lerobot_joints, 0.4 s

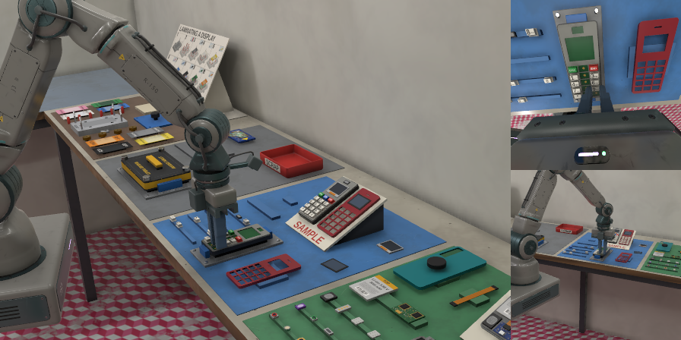R joints 2 24 -17 114 9 43 -42, 491 -122 40, 0 0 -100, 30 -95 0, 13. Torso joints 410. Base. Camera 404 -1283 631, 13 92 -36, 98 -17 -7
{"j1.pos": 1.9, "j2.pos": 23.6, "j3.pos": -16.8, "j4.pos": 114.3, "j5.pos": 9.5, "j6.pos": 43.4, "j7.pos": -41.8, "grip.pos": 12, "t1.pos": 410.0, "forward.pos": 0.0, "left.pos": 0.0, "turn_left.pos": 0.0}

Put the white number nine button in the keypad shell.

{"j1.pos": 1.9, "j2.pos": 23.7, "j3.pos": -16.7, "j4.pos": 114.4, "j5.pos": 9.5, "j6.pos": 43.2, "j7.pos": -41.9, "grip.pos": 16, "t1.pos": 409.9, "forward.pos": 0.0, "left.pos": 0.0, "turn_left.pos": 0.0}
